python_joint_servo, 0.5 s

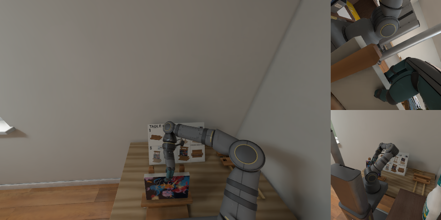R joints 43 52 80 102 -3 104 -136, 288 131 262, -32 24 -91, -95 -4 32, 13, tips 13 25 105, 18 51 105, 4 50 105. Torso joints 528. Base. Camera 30 154 782, 84 -5 -53, -5 -100 0
arm.servo_j([0.748, 0.901, 1.392, 1.787, -0.051, 1.808, -2.367])
arm.gripper.move(0.013)
arm.move_thumb(0.013, 0.025, 0.105)
arm.move_index(0.018, 0.051, 0.105)
arm.move_middle(0.004, 0.050, 0.105)
torso.move(0.528)
base.move(0.000, 0.000, 0.000)

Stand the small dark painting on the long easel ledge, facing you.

arm.servo_j([0.740, 0.912, 1.382, 1.780, -0.068, 1.801, -2.376])
arm.gripper.move(0.000)
arm.move_thumb(0.014, 0.046, 0.097)
arm.move_index(0.017, 0.041, 0.101)
arm.move_middle(0.004, 0.041, 0.101)
